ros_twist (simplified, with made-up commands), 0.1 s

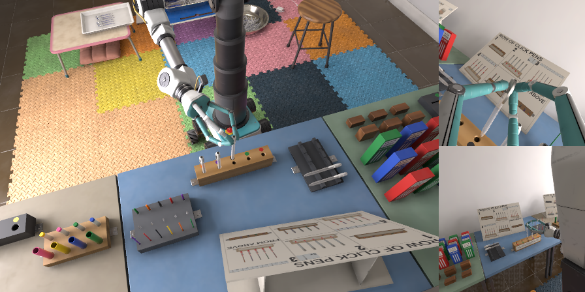R 460 -224 942, 97 23 0, 23 -97 0, 5, tips 0 -13 199, 5 5 198, -4 5 198. Camera 827 -406 1556, -50 20 -84, 43 90 -4

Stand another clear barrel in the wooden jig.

twist: {linear: {x: 0.001, y: 0.003, z: -0.032}, angular: {x: 0.09, y: -0.05, z: 0.00}}
gripper: {position: 0.000}
thumb: {thumb_x: 0.000, thumb_y: 0.000, thumb_z: 0.000}
index: {index_x: 0.000, index_y: 0.000, index_z: 0.000}
middle: {middle_x: 0.000, middle_y: 0.000, middle_z: 0.000}
